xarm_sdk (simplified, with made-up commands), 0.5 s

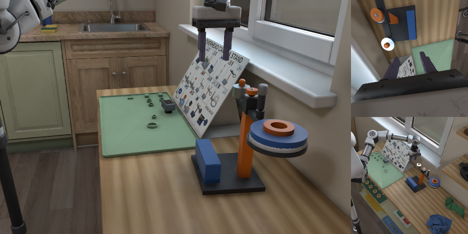R 771 40 311, 0 0 -100, -98 -18 0, 54. Base. Camera 630 -788 492, 5 92 -39, 100 -5 1
arm.set_servo_cartesian([770.9, 39.9, 311.1, -179.9, -0.3, -79.6])
arm.set_gripper_position(416)
base.move(0.0, 0.0, 0.0)

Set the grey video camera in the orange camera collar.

arm.set_servo_cartesian([738.4, 151.7, 267.1, -180.3, 0.0, -76.5])
base.move(-0.2, 0.2, 0.0)
